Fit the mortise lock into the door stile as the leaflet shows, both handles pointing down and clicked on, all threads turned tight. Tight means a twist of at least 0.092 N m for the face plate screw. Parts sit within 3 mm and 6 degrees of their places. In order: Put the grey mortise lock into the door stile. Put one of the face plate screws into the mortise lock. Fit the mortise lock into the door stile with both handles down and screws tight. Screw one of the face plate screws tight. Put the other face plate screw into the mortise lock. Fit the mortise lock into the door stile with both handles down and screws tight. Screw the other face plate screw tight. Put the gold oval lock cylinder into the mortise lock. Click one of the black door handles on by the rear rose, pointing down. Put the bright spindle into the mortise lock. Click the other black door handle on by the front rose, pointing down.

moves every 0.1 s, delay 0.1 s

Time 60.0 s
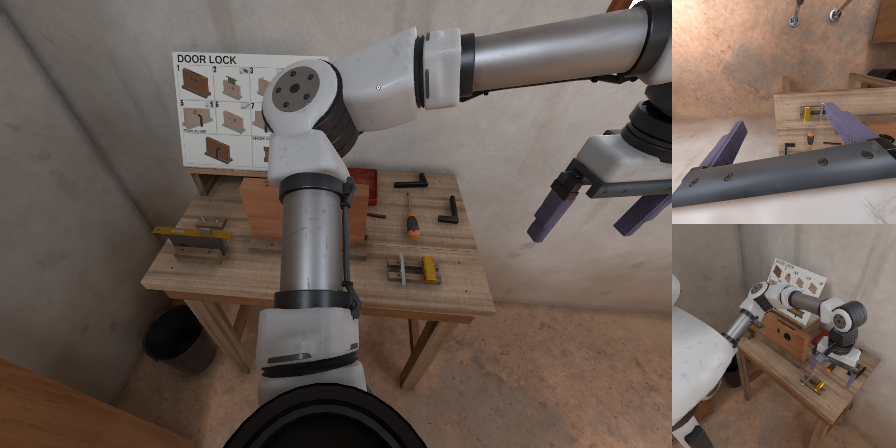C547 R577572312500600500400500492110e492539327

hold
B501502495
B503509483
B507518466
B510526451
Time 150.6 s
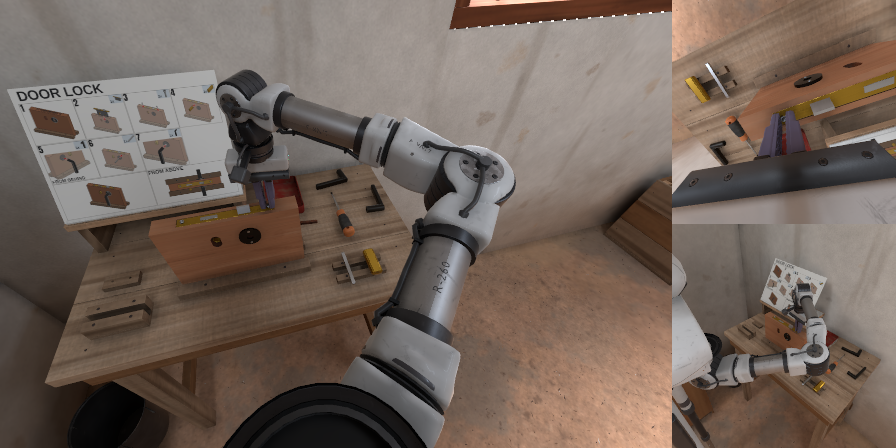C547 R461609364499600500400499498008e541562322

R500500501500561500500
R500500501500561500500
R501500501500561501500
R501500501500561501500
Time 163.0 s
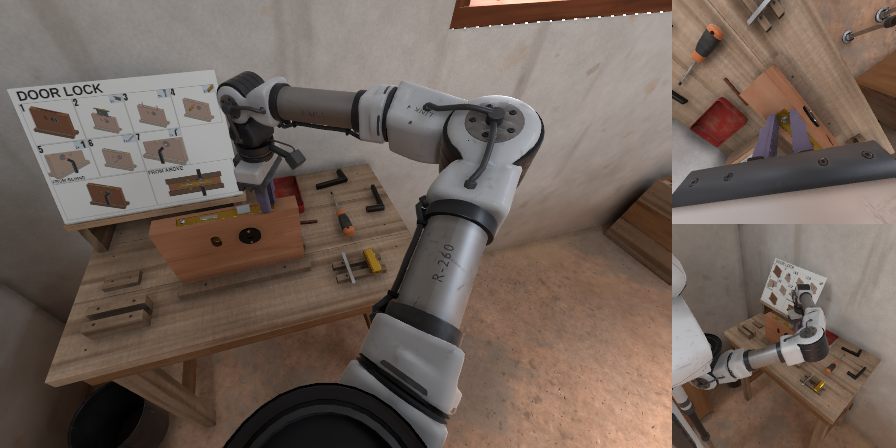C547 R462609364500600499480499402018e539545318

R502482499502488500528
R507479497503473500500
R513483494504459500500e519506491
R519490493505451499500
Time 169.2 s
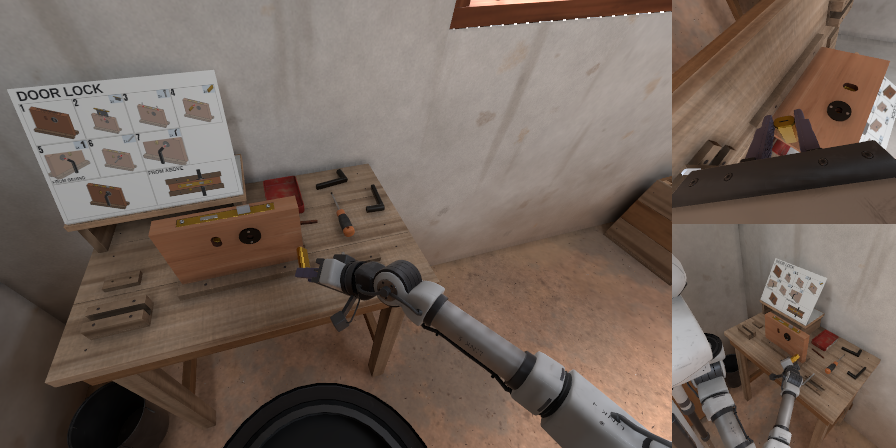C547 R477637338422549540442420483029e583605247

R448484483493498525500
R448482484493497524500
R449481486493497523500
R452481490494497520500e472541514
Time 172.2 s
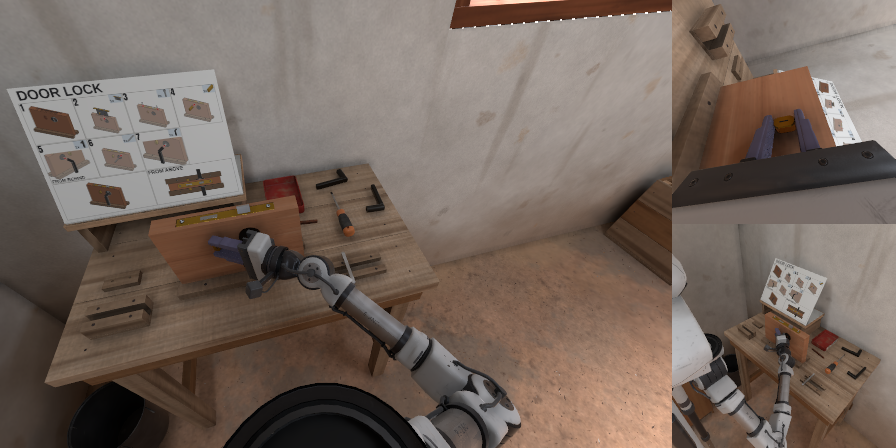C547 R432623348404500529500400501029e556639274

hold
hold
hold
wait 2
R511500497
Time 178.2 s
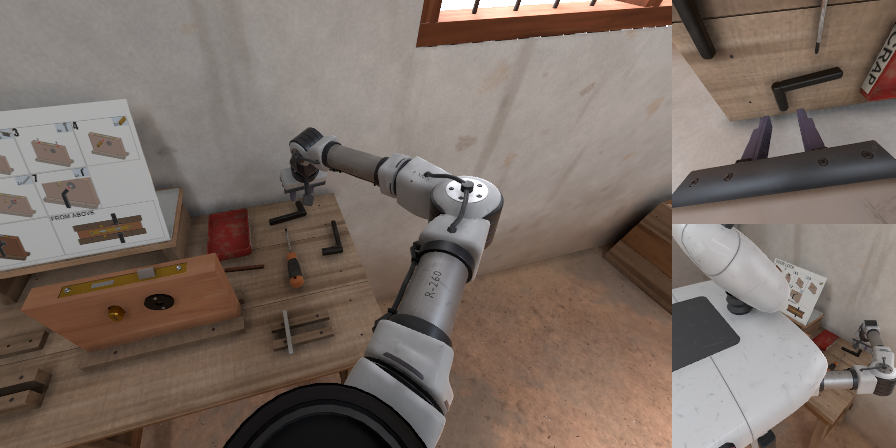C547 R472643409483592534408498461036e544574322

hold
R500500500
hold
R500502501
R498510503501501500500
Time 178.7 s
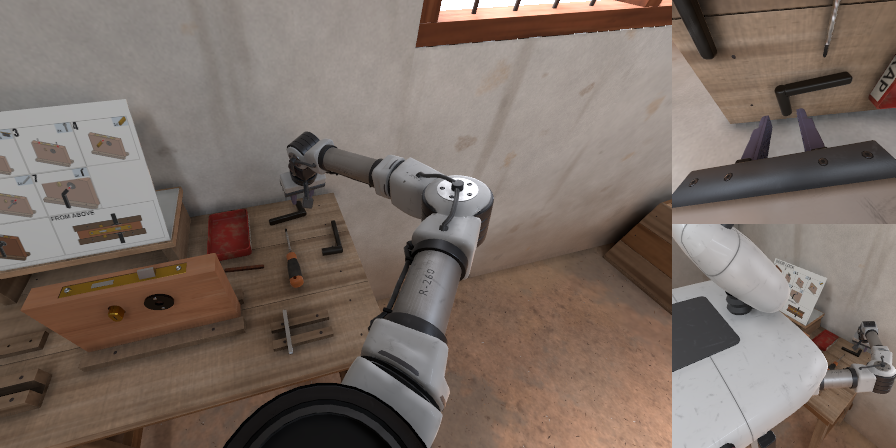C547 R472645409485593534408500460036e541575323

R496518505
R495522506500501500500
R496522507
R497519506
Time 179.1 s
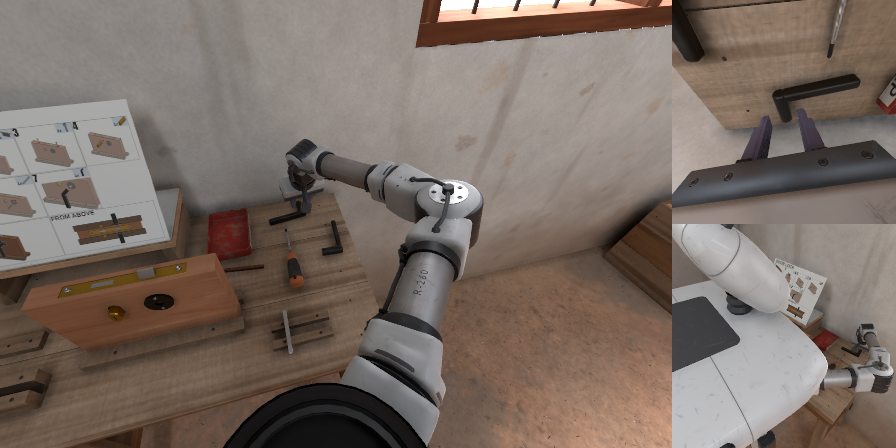C547 R471651411485593535408500462036e539578325

R498516505
R499509503
hold
hold
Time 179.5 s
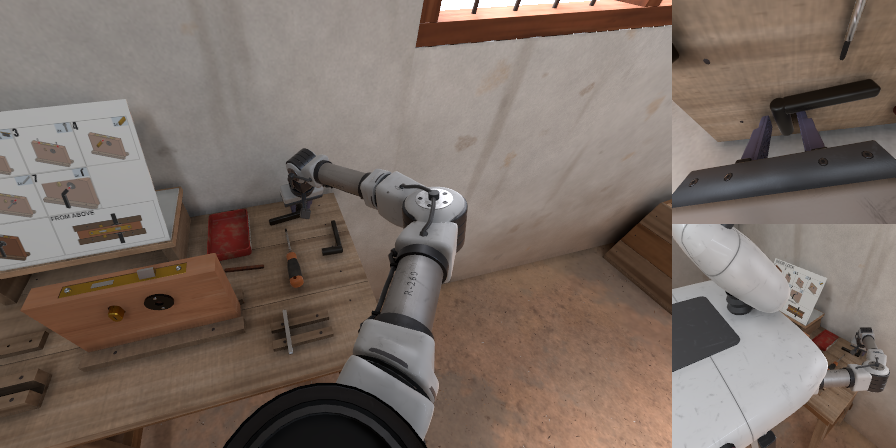C547 R470658413486593535408500462036e536582326

R500500499500500500464
R500500500
hold
hold
hold
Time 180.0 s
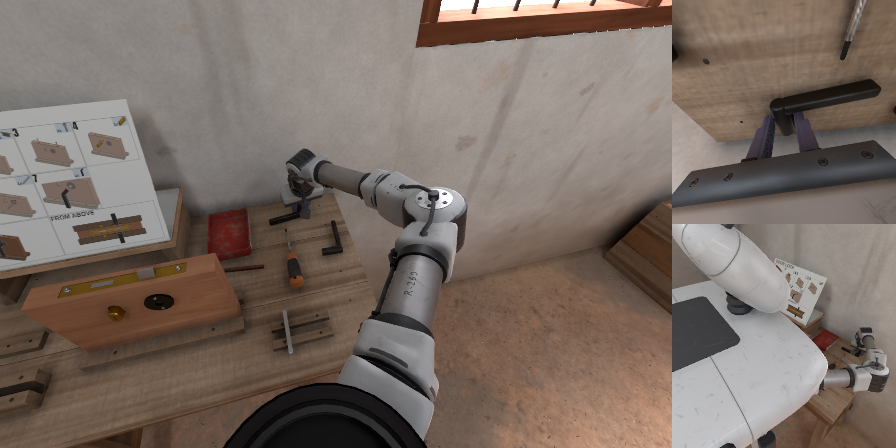C547 R470658413486593535408500462021e536582326

hold
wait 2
R500489500
R499479499499502501500
R496474494494509507500
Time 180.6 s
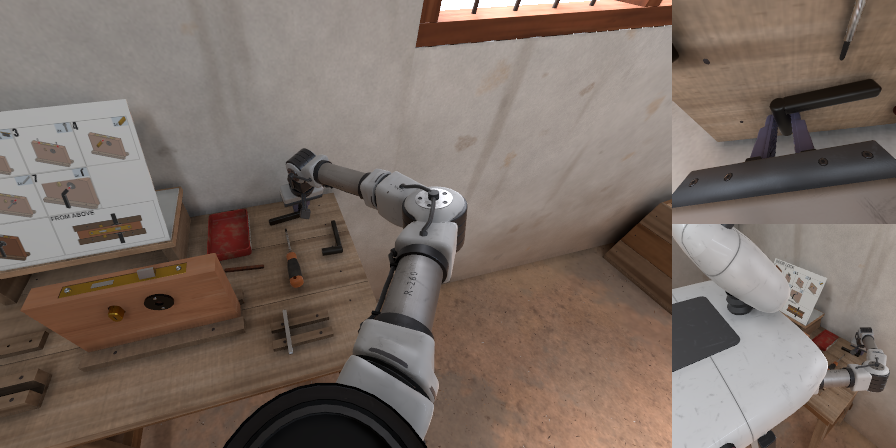C547 R470657413486593535408500462021e536581326

R491476487488516513500
R483479478481524518500
R476481469476529521500
R471483462473531521500
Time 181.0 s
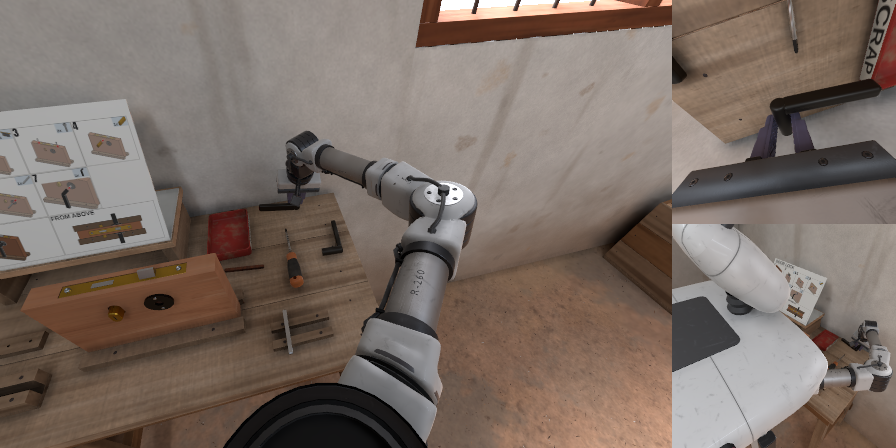C547 R466647408477594524403480484021e538579325

R469484460472530519500
R468486462470529516500
R471487465470527514500
R477490472475521510500
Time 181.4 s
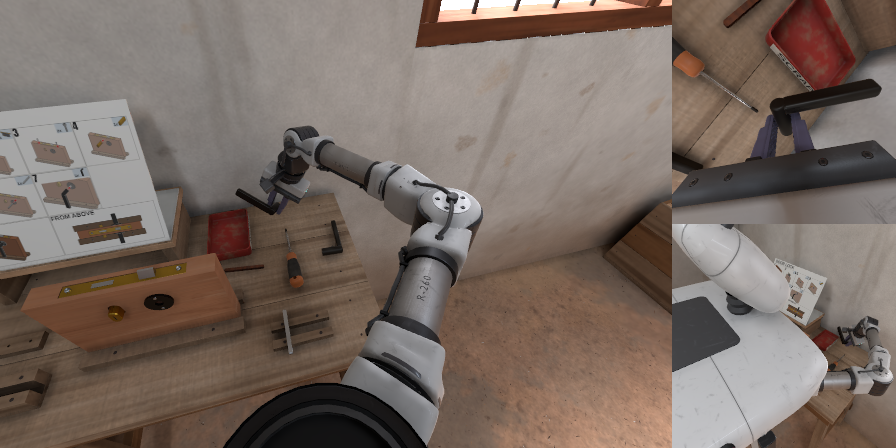C547 R454640392457590501417460538021e539581324

R484493481482515507500
R491496490490508503500
hold
hold
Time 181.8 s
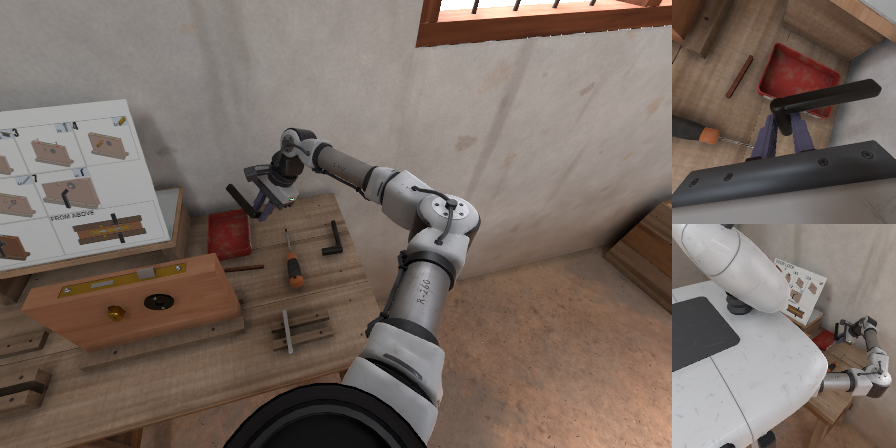C547 R447637384447584488433466566021e539584324

hold
B496500500
B484501500
B468502500
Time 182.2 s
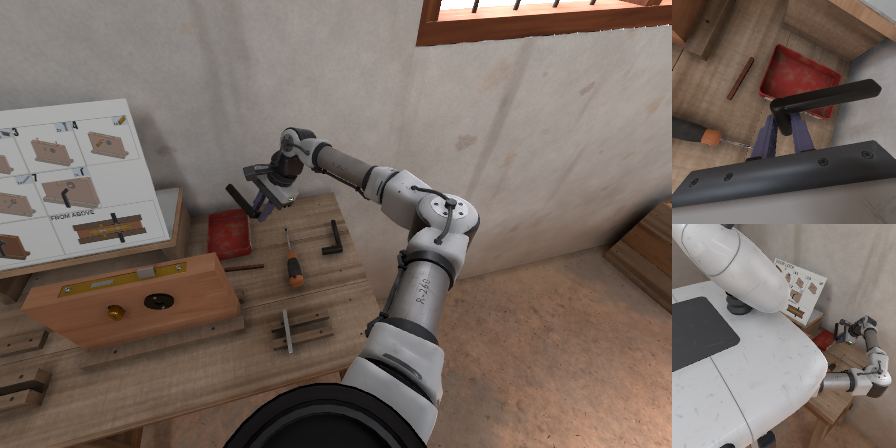C547 R446637383447584488433467566021e539584324

R500496498501500501500 B454502500
R500496498 B446502499
B445502499
B451502500
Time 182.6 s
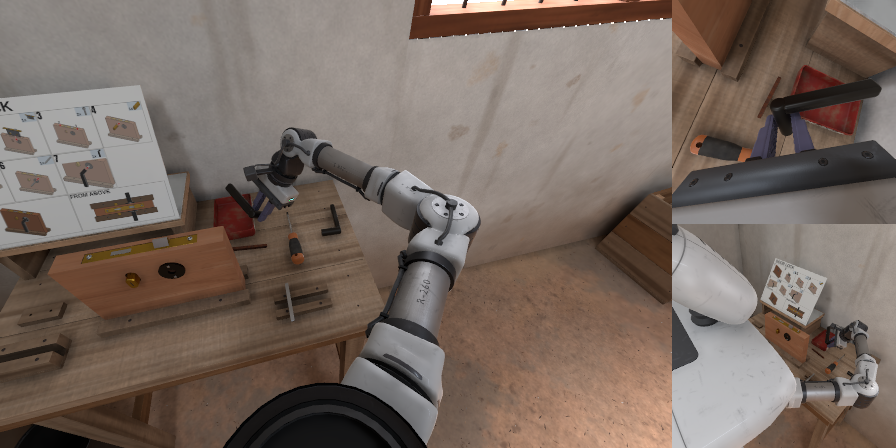C547 R446636384446583488433466566021e539584327

B463501500
B480501500
hold
hold
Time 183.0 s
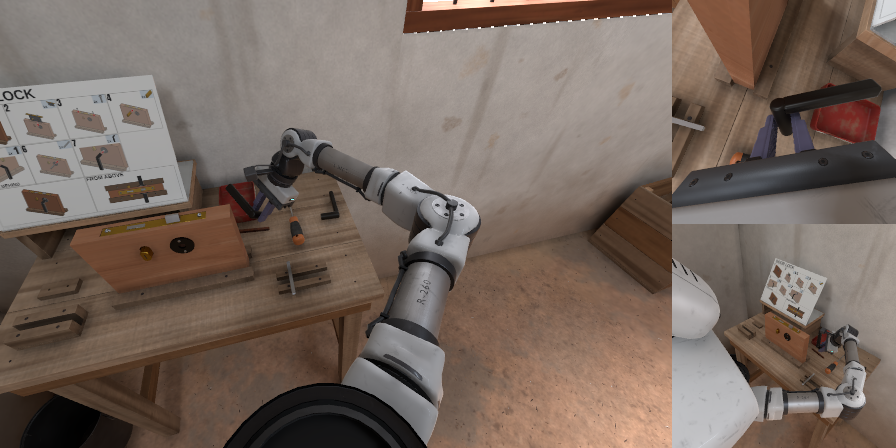C547 R446636384446584488433466566021e539584325

hold
hold
hold
hold
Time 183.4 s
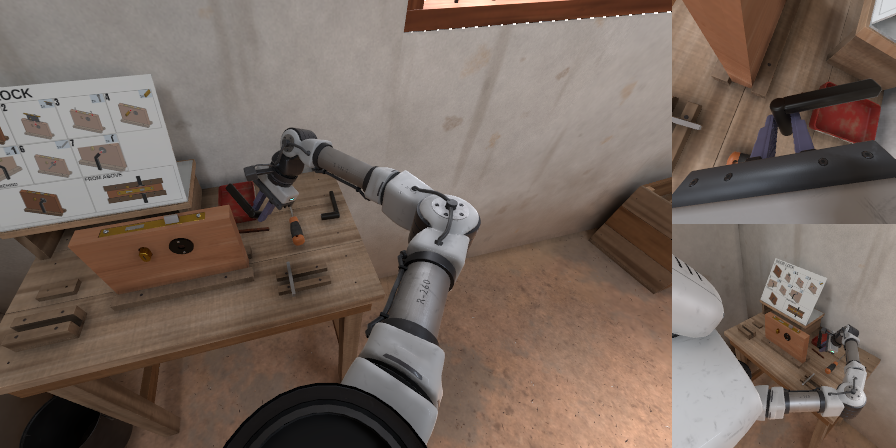C547 R446636384446583488433466566021e539584324

hold
R493496497491506503500
R485492495481513505500
R477490493471518506500
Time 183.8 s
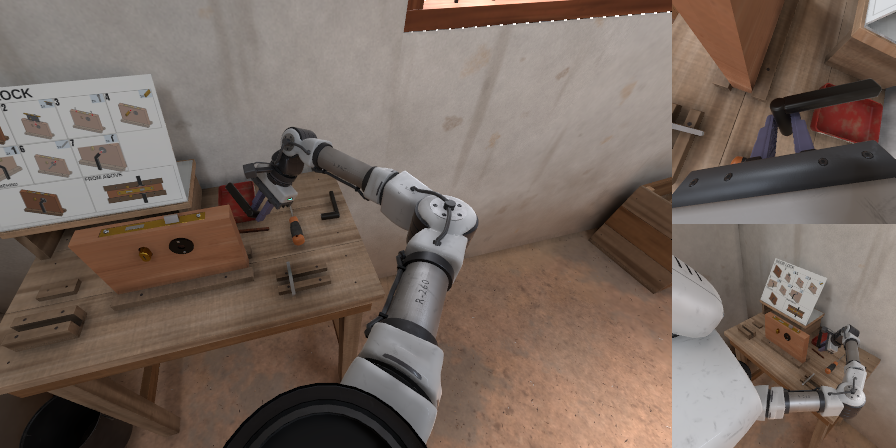C547 R445635383443581484438471573021e539585325

R474487491465521506500
R472484490461522505500
R471483490459521504500
R470484490458518502500
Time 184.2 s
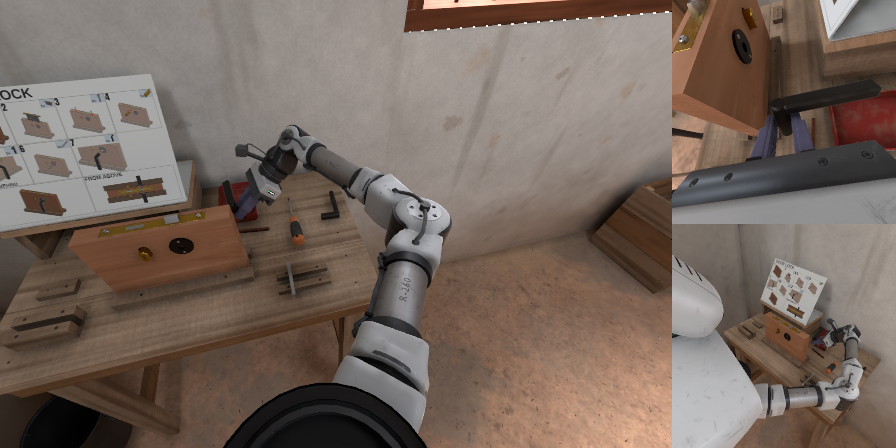C547 R434629379431563465464512593021e531589328

R469485491457516501500
R469486491456513499500
R469489490455511498500
R470492490455508496500
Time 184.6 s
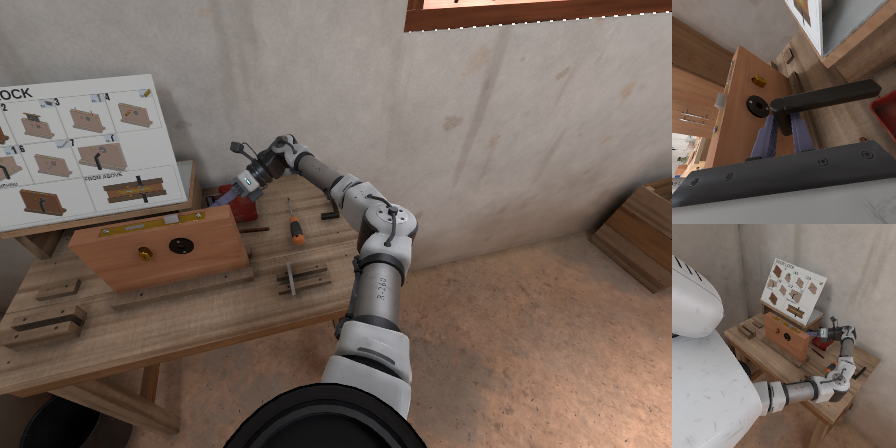C547 R421623375421535449483567573021e520594331

R472496491455506495500e470514502
R476500491458503494500
R482503491463501494500
R490503490474500495500
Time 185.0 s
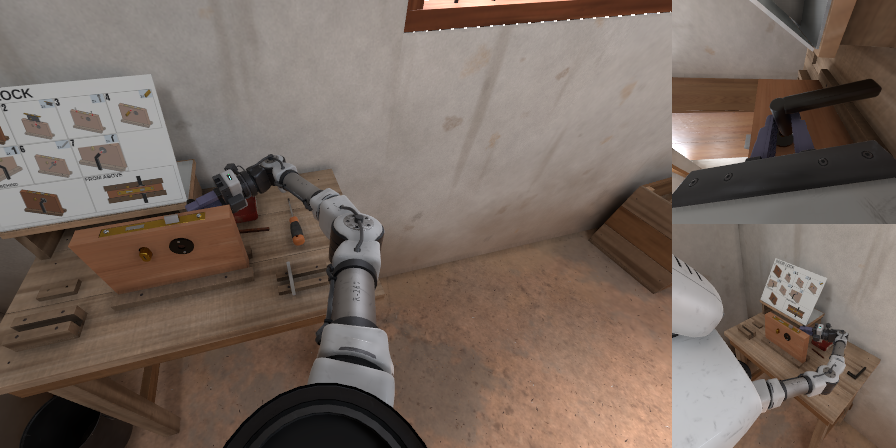C547 R410623372419507441494598520021e507601332

R497502490485500496500
R501500494
R501500497499500499500
hold
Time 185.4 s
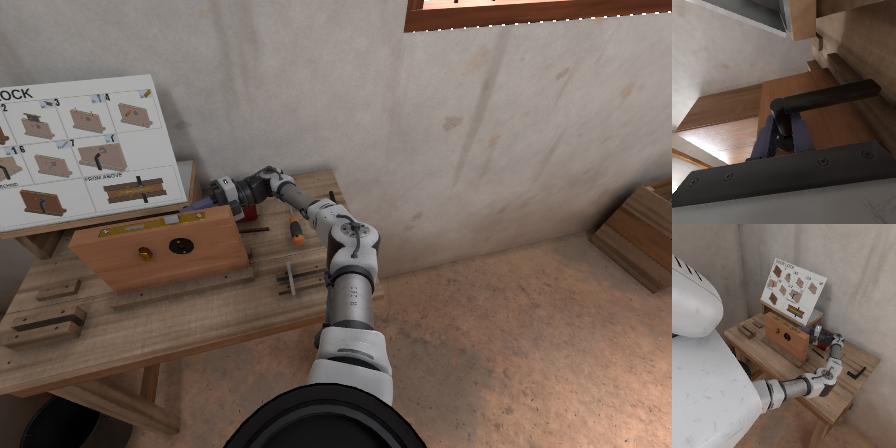C547 R408623369419499441498600500021e506605331

R500500500
hold
R501499496499500500500
R502498491499499500500
R502499490
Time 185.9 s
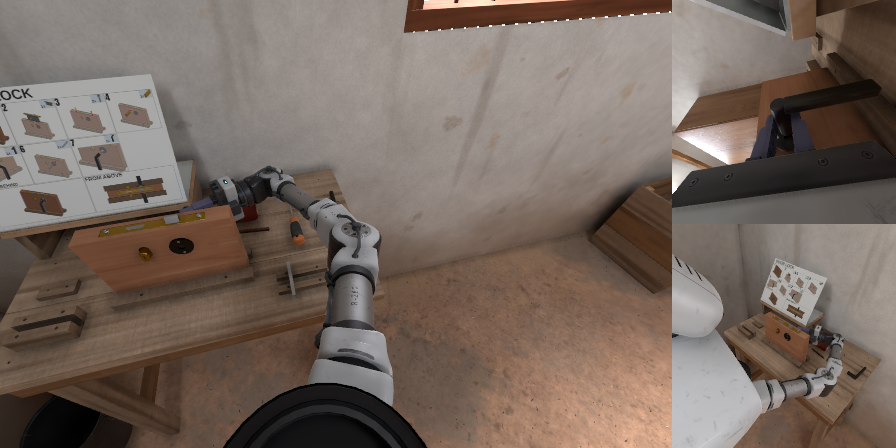C547 R409623368420499441499600500021e507605330

R502500491
R502500493
R501500493
R502500491
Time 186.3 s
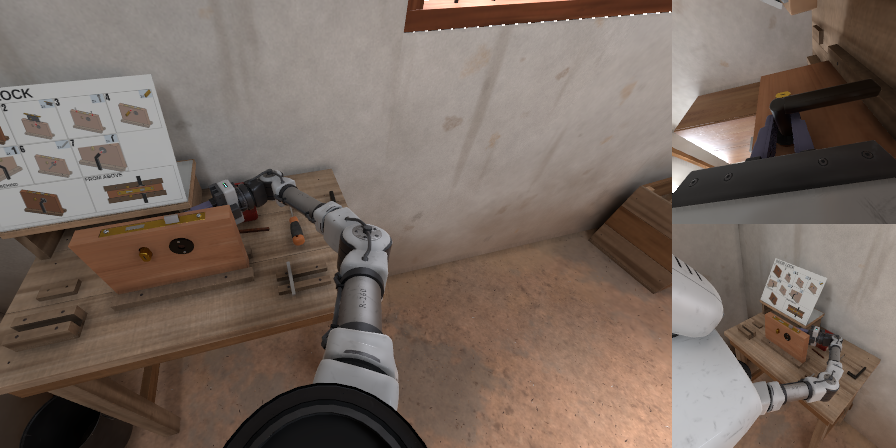C547 R409623365420499441499600499021e511606329

R502500489
R502500488
hold
R502500489500496500500
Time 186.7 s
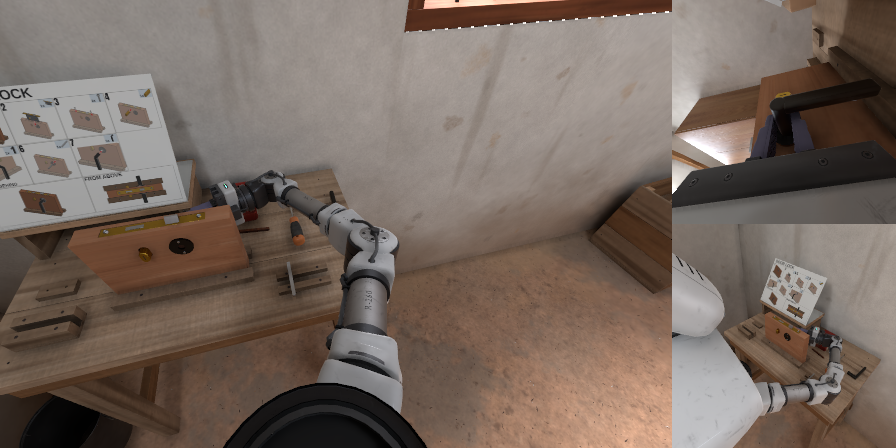C547 R410623364418498442499600499021e514606328

hold
R502500490
R501500493500497500500
R501500497500498500500
R500500500500499500500
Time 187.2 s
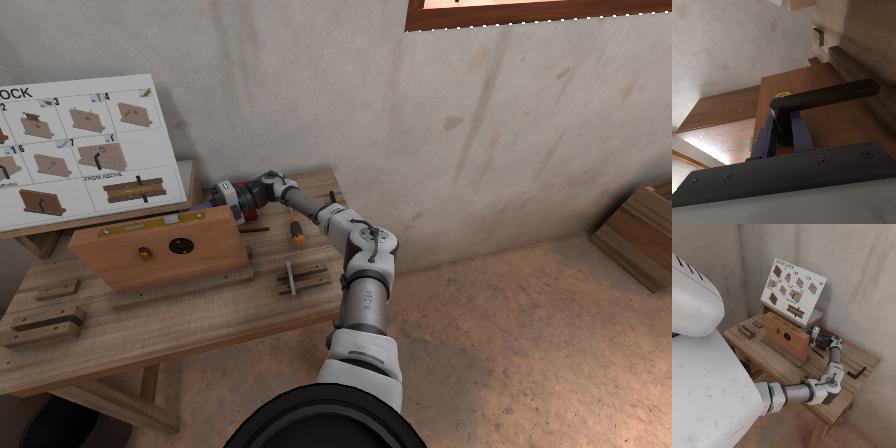C547 R410623364418498442499600499021e514606328

R499500503500500500500
hold
R499500503
hold
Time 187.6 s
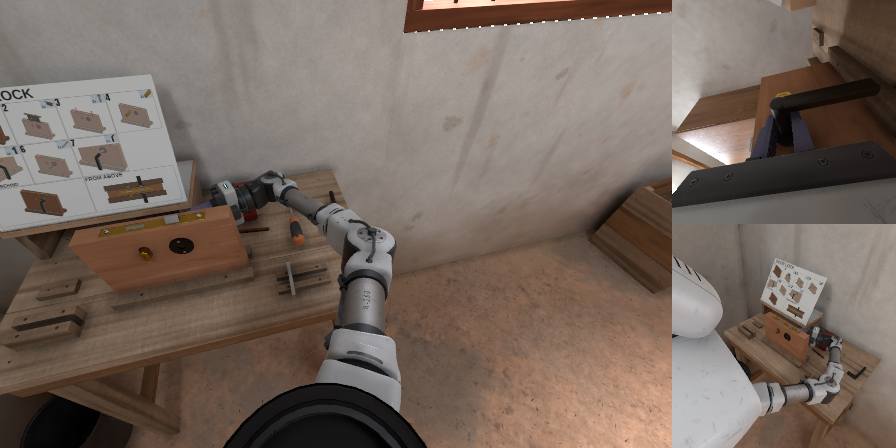C547 R409623364418498442499600499021e513607329

hold
R500500502
R500500500500501500518
hold
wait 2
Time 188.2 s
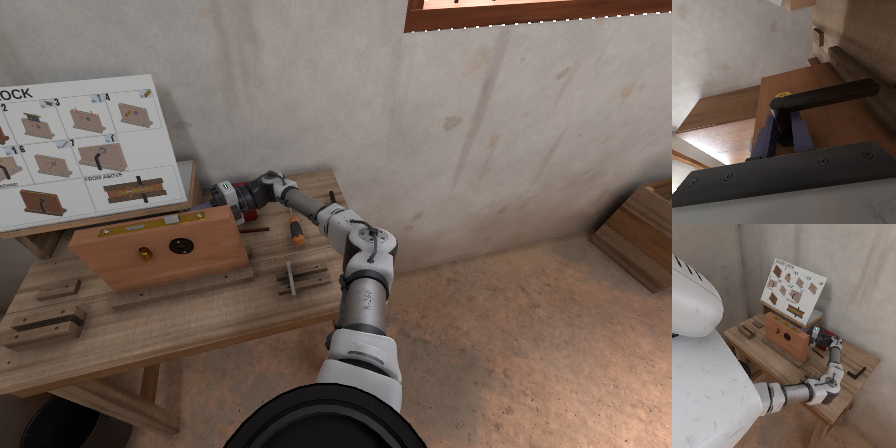C547 R409623364418498442499600499023e513607329

hold
hold
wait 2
R509501507
R519501513501500500504
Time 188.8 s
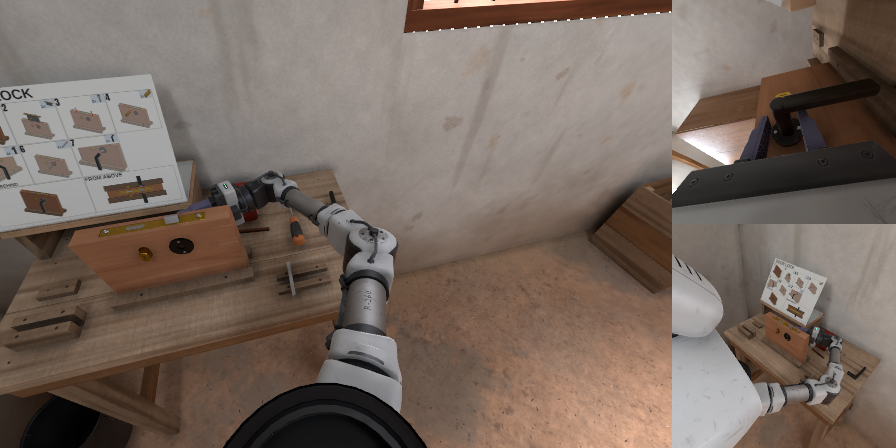C547 R409623364418498443499600499039e514607329

R522501517508500501500
R521501517517499502500
R525504521530498503500
R531506524540496503500e506475507
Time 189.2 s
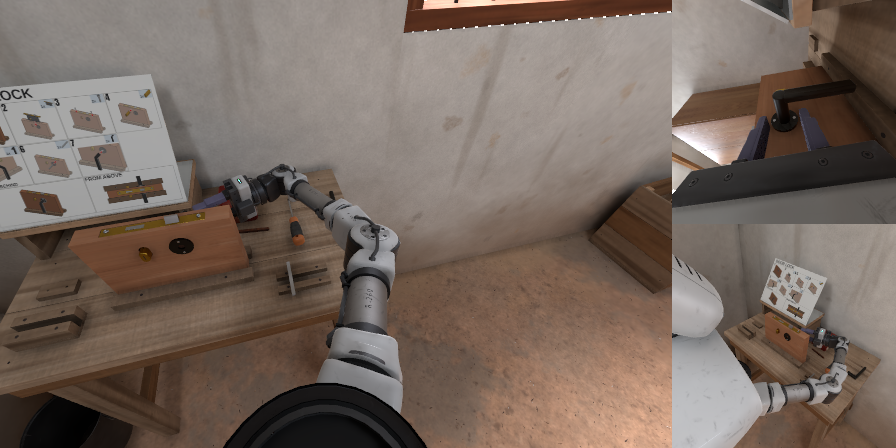C547 R418623370418504443497599511043e514604329

R535507522546492504500
R536507514548488503500
R535509505547485503500
R534509498546482502500
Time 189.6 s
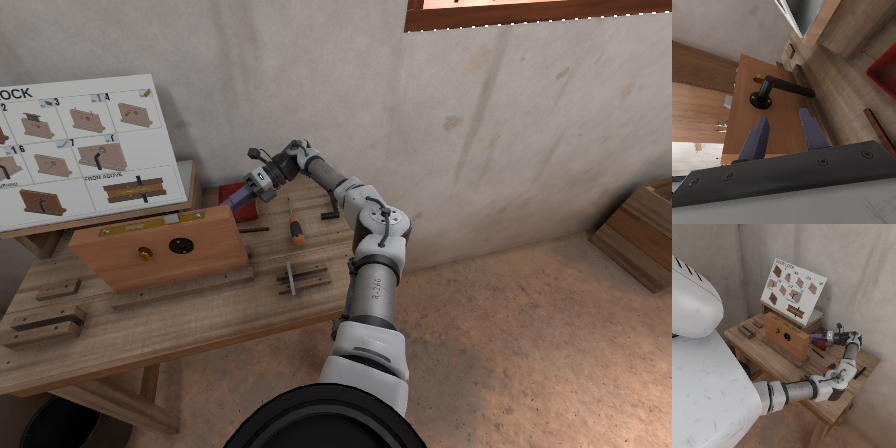C547 R431626379423535447488574566043e519595331

R533510490544478500500
R532510483543475499500
R532510476541472497500
R531510471539470496500e540482480
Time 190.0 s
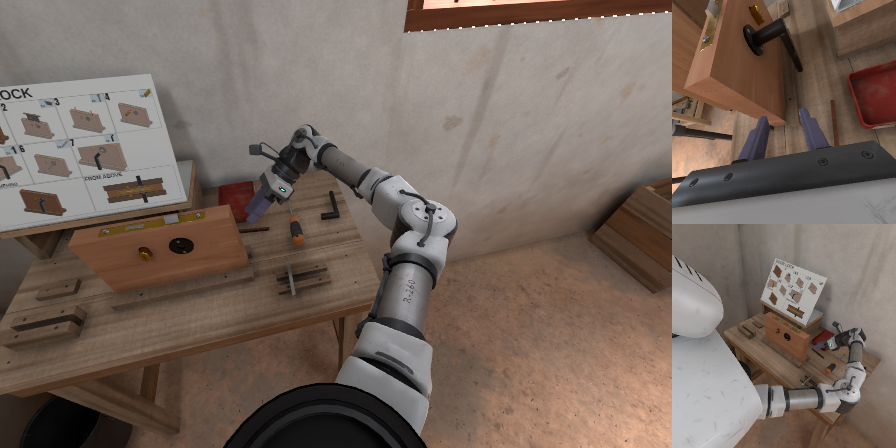C547 R445630375437566459462520590043e535588326

R530509466536467494500e536479479
R529510462534465492500
R528510459531463489500
R528509456528462487500
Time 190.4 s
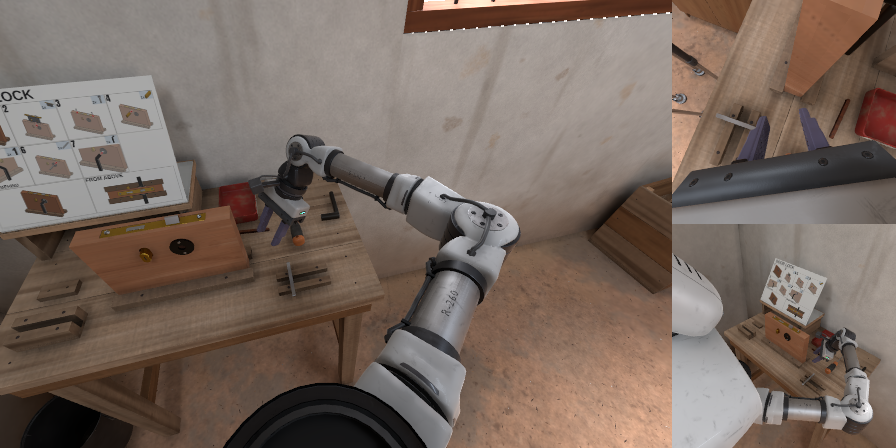C547 R458635362458588477425480563043e552581316

R527509455525460485500
R525510456522460484500
R519511465517465484500
R513512477513472486500
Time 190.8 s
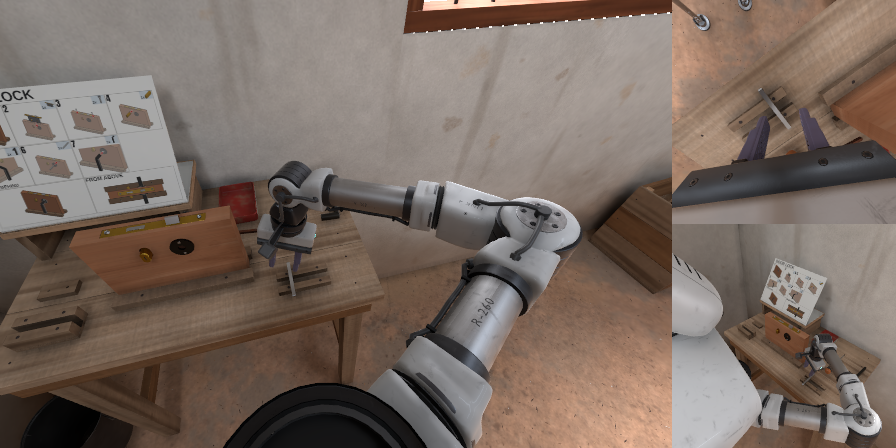C547 R469639343485599498401485503043e561571308

R507514489507483491500
R503514496502493496500
R500509499
hold
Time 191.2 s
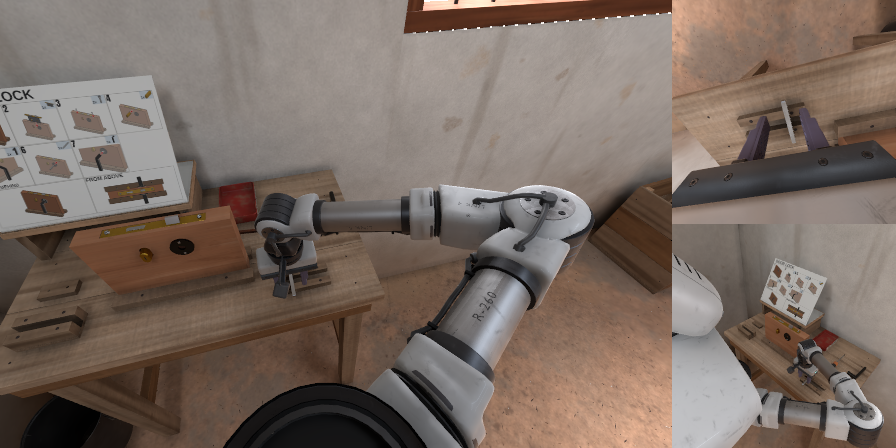C547 R473645337498600509403500475043e560567308

hold
R500500501500500500500
R500501501
R500507501
